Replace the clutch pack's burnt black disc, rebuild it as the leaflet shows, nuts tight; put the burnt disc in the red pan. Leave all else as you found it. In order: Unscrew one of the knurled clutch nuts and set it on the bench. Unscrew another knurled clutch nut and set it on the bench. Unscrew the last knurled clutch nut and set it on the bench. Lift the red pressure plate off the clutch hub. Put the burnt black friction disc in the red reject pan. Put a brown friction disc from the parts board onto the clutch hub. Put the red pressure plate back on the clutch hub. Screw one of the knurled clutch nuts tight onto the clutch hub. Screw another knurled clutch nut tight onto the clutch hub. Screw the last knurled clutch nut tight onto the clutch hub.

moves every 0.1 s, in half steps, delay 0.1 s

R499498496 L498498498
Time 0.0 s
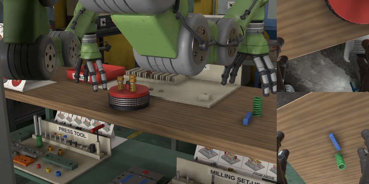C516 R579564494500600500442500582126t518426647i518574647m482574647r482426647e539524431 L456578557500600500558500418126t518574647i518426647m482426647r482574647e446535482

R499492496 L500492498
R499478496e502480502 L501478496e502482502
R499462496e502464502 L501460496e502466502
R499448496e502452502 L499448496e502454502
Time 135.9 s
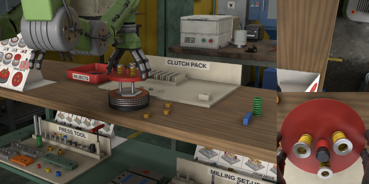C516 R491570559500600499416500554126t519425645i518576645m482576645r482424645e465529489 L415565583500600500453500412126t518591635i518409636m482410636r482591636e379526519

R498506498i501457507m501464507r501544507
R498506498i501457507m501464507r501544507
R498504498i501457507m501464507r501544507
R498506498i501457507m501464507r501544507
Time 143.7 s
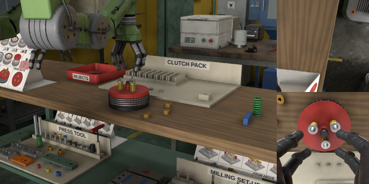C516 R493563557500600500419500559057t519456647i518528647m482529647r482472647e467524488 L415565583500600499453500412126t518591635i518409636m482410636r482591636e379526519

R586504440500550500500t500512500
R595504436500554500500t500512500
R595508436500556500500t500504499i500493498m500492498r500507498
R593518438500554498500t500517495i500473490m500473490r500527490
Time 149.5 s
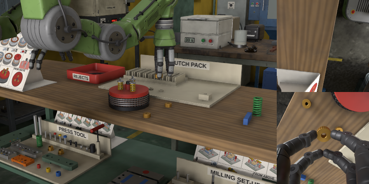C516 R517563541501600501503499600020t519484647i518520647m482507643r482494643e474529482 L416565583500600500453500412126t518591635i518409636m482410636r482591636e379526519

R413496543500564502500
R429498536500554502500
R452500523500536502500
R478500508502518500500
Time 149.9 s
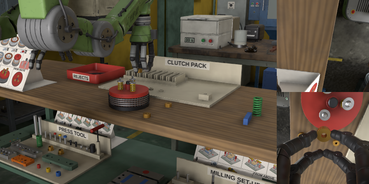C516 R501563550501600499545500590020t519484647i518520647m482507643r482494643e469528485 L415565583500600500453500412126t518591635i518409636m482410636r482591636e379526519

R496498499502504500500
hold
hold
R495512497
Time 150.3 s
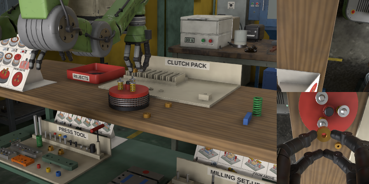C516 R499563550501600500548500588020t519484647i518520647m482507643r482494643e468528485 L415565583500600500453500412126t518591635i518409636m482410636r482591636e379526519

R490528498e495516497
R492532498e495512495
R494524499e497508495
R496518497e498508498
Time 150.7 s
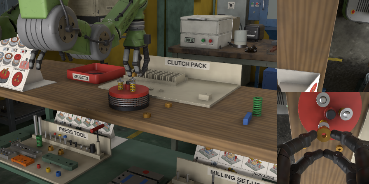C516 R498568551501600500548500588020t519484647i518520647m482507643r482494643e467531484 L415565583500600499453500412126t518591635i518409636m482410636r482591636e379526519

R498514498e500506498
hold
hold
hold
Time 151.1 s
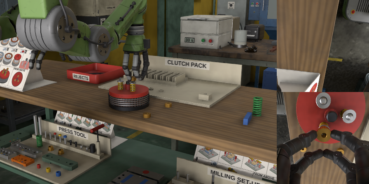C516 R498571551501600500548500588020t519484647i518520647m482507643r482494643e467532484 L415565583500600500453500412126t518591635i518409636m482410636r482591636e379526519

Rt500505498i500491497m500498499r500502499
Rt500499500i500499500m500499500r500501500
Ri500501500m500501500r500499500
Rt500499500i500502500m500502500r500498500
Rt500498500i500502500m500503500r500497500
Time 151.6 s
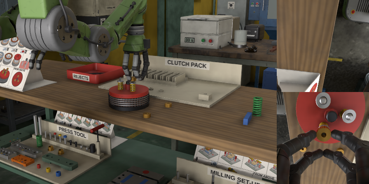C516 R498571551501600500548500588024t519482647i518522648m482508644r482492644e467532484 L415565583500600500453500412126t518591635i518409636m482410636r482591636e379526519

Rt500497500i500503500m500503500r500497500
Rm500503500r500497500
Ri500500499m500507501r500493501
Rt500500499i500497499m500508502r500492502
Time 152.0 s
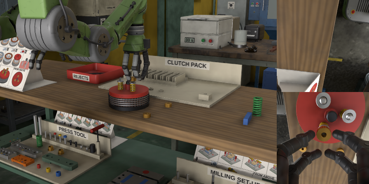C516 R498570551501600500548500588029t519479647i518524648m482512644r482489644e467532484 L415565583500600500453500412126t518591635i518409636m482410636r482591636e379526519

Ri500496499m500507502r500493502
Rm500505502r500495502
hold
R512500484i500498500
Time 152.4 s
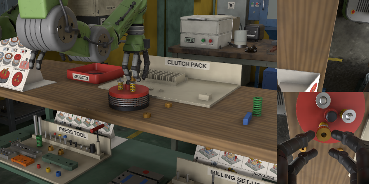C516 R498570551501600500548500588026t519480647i518522647m482519646r482481646e467532484 L415565583500600500453500412126t518591635i518409636m482410636r482591636e379526519

R533504462
R543506468e513492484 Le502502502
R540502504
R499498543r500499500
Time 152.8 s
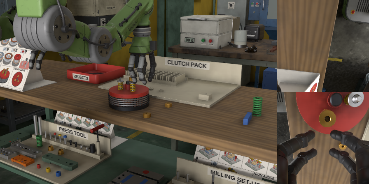C516 R505571547500600500548500588025t519480647i518520647m482519646r482481646e470530482 L415565583500600500453500412126t518591635i518409636m482410636r482591636e379526519

R436500562
R407500542m500501500
R418496499t501507499
R484498458
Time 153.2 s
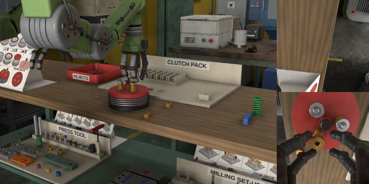C516 R493571554501600500548500588025t518479647i518520647m482520646r482480646e465531485 L416565583500600499453500412126t518591635i518409636m482410636r482591636e379526519

R561498435
R592500452
R579502494i500491498
R514500540
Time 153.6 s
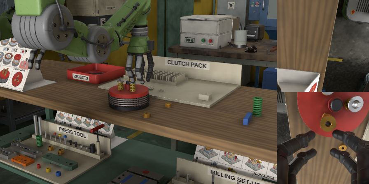C516 R503571546501600500548499588026t518480647i518522647m482520646r482480646e468532481 L415565583500600499453500412126t518591635i518409636m482410636r482591636e379526519

R438498563
R403498543
R413496498
R482498459t502507498
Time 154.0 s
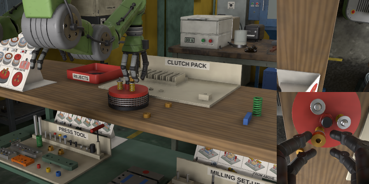C516 R493571554501600500548500588025t518479647i518520647m482520646r482480646e465531485 L416565583500600500453500412126t518591635i518409636m482410636r482591636e379527519

R561500435t501501499
R593500454
R581504492
R515500538
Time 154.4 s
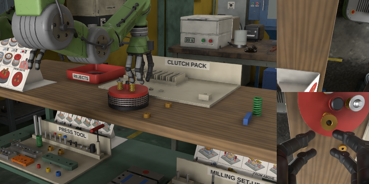C516 R505572547500600500548500588025t519480646i518521647m482520646r482480646e470532482 L415565583500600500453500412126t518591635i518409636m482410636r482591636e379526519

R436498562
R403496543
R417496497
R482496457t500507499
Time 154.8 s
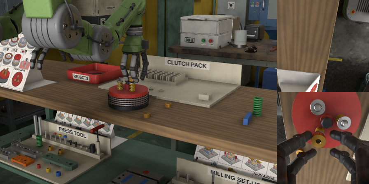C516 R493572554501600500548500588025t519479647i518520647m482520646r482480646e465532485 L416565583500600500453500412126t518591635i518409636m482410636r482591636e379526519

R561500435t500502500
R593500454
R583504493t500499500m500499500
R517500538
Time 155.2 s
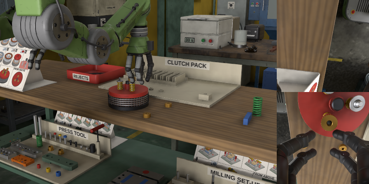C516 R505572547500600500548500588024t519481646i518521647m482520646r482480646e470532482 L415565583500600500453500412126t518591635i518409636m482410636r482591636e379526519

R438498561
R403496543
R416496499
R484498460t501507499
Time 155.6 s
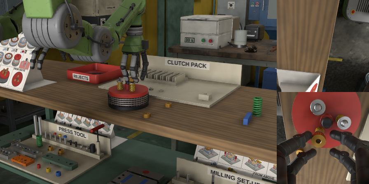C516 R493572554501600500548500588025t518479647i518520647m482520646r482480646e465533486 L416565583500600500453500412126t518591635i518409636m482410636r482591636e379526519

R561500435t500502500
R594500452
R581504492t500499500
R515500538
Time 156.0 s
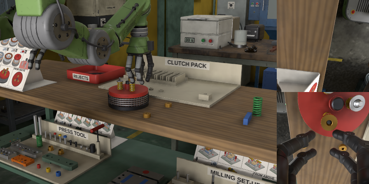C516 R505572547500600500548500588025t518480647i518521647m482520647r482480646e470533482 L415565583500600500453500412126t518591635i518409636m482410636r482591636e379526519

R436498562
R403498543
R419496497
R484496458t501507498
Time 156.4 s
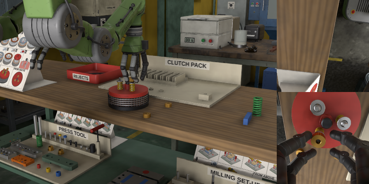C516 R492572554501600500548500588025t518478647i518520647m482520647r482480646e465533486 L416565583500600500453500412126t518591635i518409636m482410636r482591636e379527519

R563498435t500502499
R593500454t500501500
R581506492
R515500538
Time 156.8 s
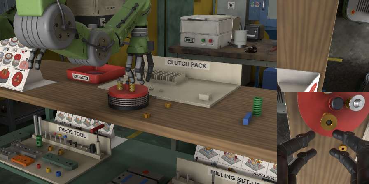C516 R505572547500600500548500588024t518480646i518521647m482520647r482480646e470533483 L415565583500600500453500412126t518591635i518409636m482410636r482591636e379526519

R436498562
R403496543
R415496496
R484496460t501506498
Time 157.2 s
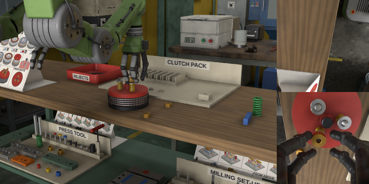C516 R494572555501600500548500588026t518478647i518520647m482520647r482480646e467533487 L416565583500600500453500412126t518591635i518409636m482410636r482591636e379527519

R561500435
R593500454t501500500
R583504493t500499500
R517500538
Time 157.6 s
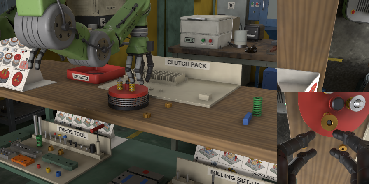C516 R505572547500600500548500588025t519480646i518521647m482520647r482480646e470534483 L415565583500600500453500412126t518591635i518409636m482410636r482591636e379526519

R436500560
R403498543
R417496497t501503500
R484496458t501506499
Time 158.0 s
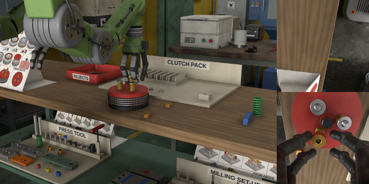C516 R493572554501600500548500588025t518479647i518520647m482520647r482480646e466534486 L416565583500600500453500412126t518591635i518409636m482410636r482591636e379526519

R561500435
R593500454
R583504493
R517500536t500499500
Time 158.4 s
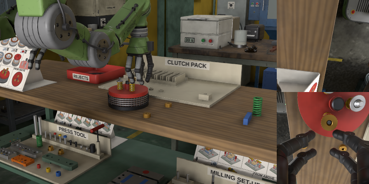C516 R505572547500600500548500588025t519481646i518521647m482520647r482480646e470534483 L415565583500600500453500412126t518591635i518409636m482410636r482591636e379526519

R436498560
R403496543
R419494497
R484496458t501506499
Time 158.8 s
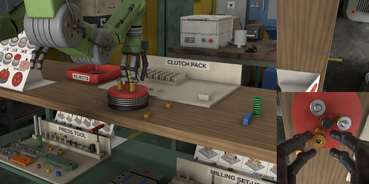C516 R493572554501600500548500588025t518478647i518520647m482520647r482480646e466535486 L416565583500600500453500412126t518591635i518409636m482410636r482591636e379526519

R561500435t500502500
R593502454
R583506493
R517500538
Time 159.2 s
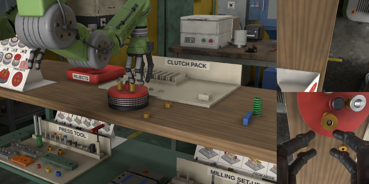C516 R503572547501600500548500588026t519480647i518522647m482520647r482480646e468536481 L415565583500600499453500412126t518591635i518409636m482410636r482591636e379526519

R436498560
R403496543
R417496497
R473496472t501506498
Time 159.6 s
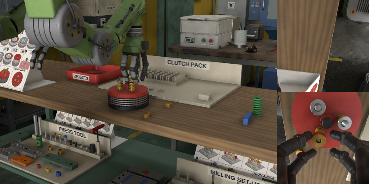C516 R493572554501600500548500588025t518479647i518520647m482520647r482480646e466535486 L416565583500600500453500412126t518591635i518409636m482410636r482591636e379527519

R530500474
R550500486t500501500
R536500493t500499501i500500499
Ri500497499
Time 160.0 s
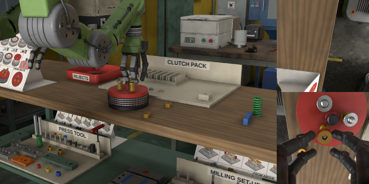C516 R498572551500600500548500588025t518481647i518521647m482520647r482480646e468535485 L415565583500600499453500412126t518591635i518409636m482410636r482591636e379526519

Rt500499500
hold
hold
Ri500499500
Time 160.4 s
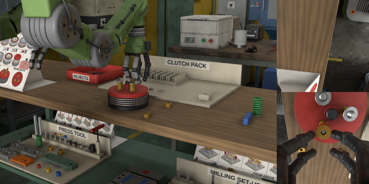C516 R498572551501600500548500588025t518480647i518521647m482520647r482480646e468535485 L415565583500600500453500412126t518591635i518409636m482410636r482591636e379526519

R496500497
hold
R498498498
Ri500497499
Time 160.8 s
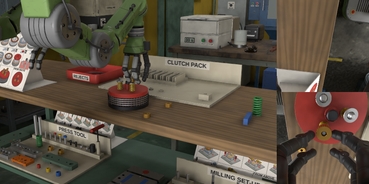C516 R498572551501600500548500588026t518480647i518521647m482520647r482480646e468535484 L416565583500600499453500412126t518591635i518409636m482410636r482591636e379526519

hold
R501498494
R517500475
R535500460
R540500486i500496499
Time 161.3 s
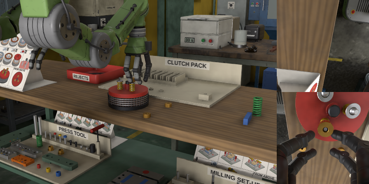C516 R501572547501600500548500588024t518480647i518520646m482520647r482480646e468536482 L415565583500600499453500412126t518591635i518409636m482410636r482591636e379526519

R525498528i500499500
R468498557i500501500
R414498560
R410498520
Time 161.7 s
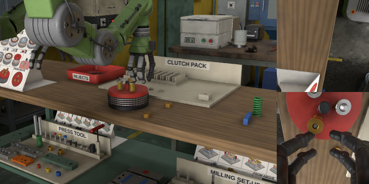C516 R498573555500600499548501588031t517472648i518519646m482520646r482480646e468535488 L416565583500600500453500412126t518591635i518409636m482410636r482591636e379527519

R448494477t501509498
R524500442
R584500438t500501500
R589500474i500499500
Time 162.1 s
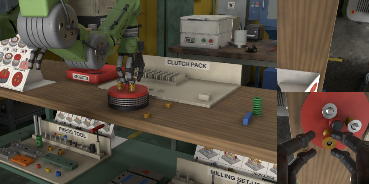C516 R498572549501600500548499588032t518481646i518529648m482521647r482480646e467536482 L414565583501600499453500412126t518591635i518409636m482410636r482591636e378526519

R549502518i500490498
R474498554i500497500
R412498559
R408496520
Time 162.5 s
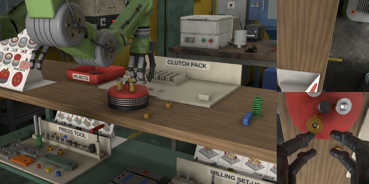C516 R498573554500600499548501588032t517472648i518520647m482520647r482480646e468535488 L417565583500600500453500412126t518591635i518409636m482410636r482591636e379527519

R445494478t502509498
R524498444
R584498440
R589500474t499500500
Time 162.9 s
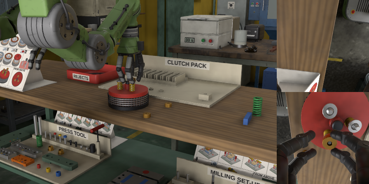C516 R498572549501600501548499588032t519480647i518529649m482521647r482480646e467537482 L414566583501600499453500412126t518591635i518409636m482410636r482591636e378526519

R552504517i500490497
R474500554i500497499
R412498559
R408496520t501500500
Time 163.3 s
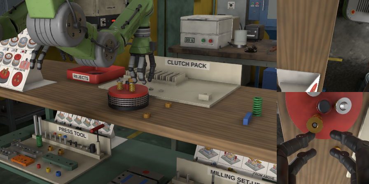C516 R498573554500600499548501588033t516471648i518520646m482520647r482480646e468536488 L417565582500600500453500412126t518591635i518409636m482410636r482591636e379527519

R443494480t502510498
R522498445t501503499
R584500440
R589500474t500499500
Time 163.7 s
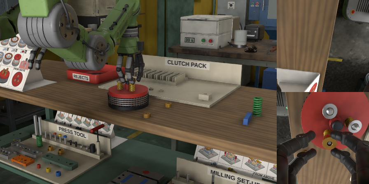C516 R498572549501600500547499588032t518481646i518529648m482521647r482480646e467537483 L414566584501600499453500412126t518591635i518409636m482410636r482591636e378526519

R552504515i500490498
R474498554i500497499
R412498559i500499500
R408496522
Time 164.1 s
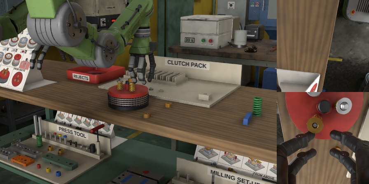C516 R498573554500600499548501588032t517472648i518520646m482520647r482480646e468536488 L417565582500600500453500412126t518591635i518409636m482410636r482591636e379527519

R440494483t502509498
R500498469
R545498481t500501500
R545500491
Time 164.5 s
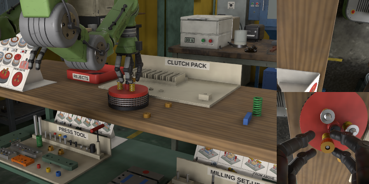C516 R494573552501600500548500588024t519480646i518520647m482521647r482480646e466537485 L415565583500600499453500412126t518591635i518409636m482410636r482591636e379526519

R524500495
hold
hold
R495496503500476500500
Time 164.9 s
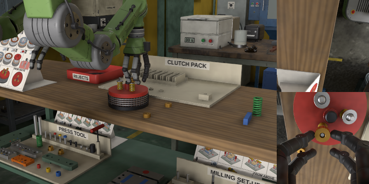C516 R498573552500600500548500588025t518480647i518520647m482520647r482480646e468537485 L416565583500600500453500412126t518591635i518409636m482410636r482591636e379526519

R497496505500456500500
R499498504500464500500
hold
hold
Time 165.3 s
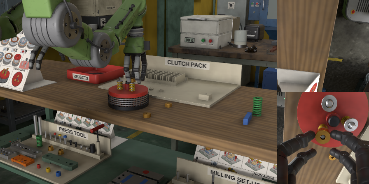C516 R497573553500600500528500596025t518480647i518520647m482520647r482480646e468536486 L415565583500600500453500412126t518591635i518409636m482410636r482591636e379526519

hold
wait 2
R501498496
R503498496
hold
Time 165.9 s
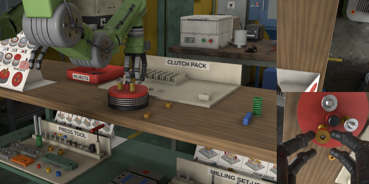C516 R498573553500600500528500596024t518480647i518520647m482520647r482480646e468536486 L415565583500600500453500412126t518591635i518409636m482410636r482591636e379526519

hold
hold
Rt500505500i500495500m500495500r500504500
hold
R500500498t500501500i500499500r500504500
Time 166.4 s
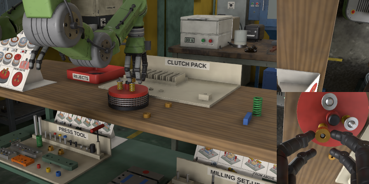C516 R498573553500600500528500596022t518481647i518520647m482518647r482481646e468536486 L415565583500600500453500412126t518591635i518409636m482410636r482591636e379526519

Ri500500499m500495500r500504500
Rm500495500r500504500
Rr500504500
Rt500509497i500488496m500490496r500510496
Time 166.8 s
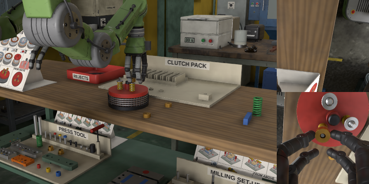C516 R498573553500600500528500596023t518481647i518520647m482513647r482486646e468536486 L415565583500600500453500412126t518591635i518409636m482410636r482591636e379527519

Rt500526488i500465482m500470481r500530482
Rt500538476i500450464m500456463r500544464
Rt500541472i500447457m500458461r500542462
Rm500459463r500542464
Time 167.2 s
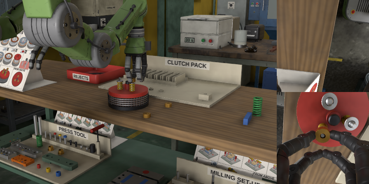C516 R498573553500600500528500596018t518483646i518517646m482504642r482495642e468536486 L415565583500600500453500412126t518591635i518409636m482410636r482591636e379526519

Rr500541465
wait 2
R498496498500508500500
R499496496500522500500
R497496495500532500500
